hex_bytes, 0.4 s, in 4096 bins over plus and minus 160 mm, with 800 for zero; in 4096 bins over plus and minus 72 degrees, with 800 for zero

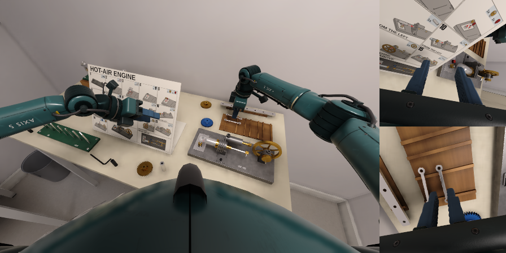R 218 497 492, -2 100 0, -33 0 -94, 16. L -137 375 355, 62 69 38, 79 -57 -23, 44. Base. Head 0 50. Camera 561, 0 77 64, 100 0 0

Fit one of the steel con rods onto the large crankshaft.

80483E95A8178177EFDA48008008008008008009AB800800800800800
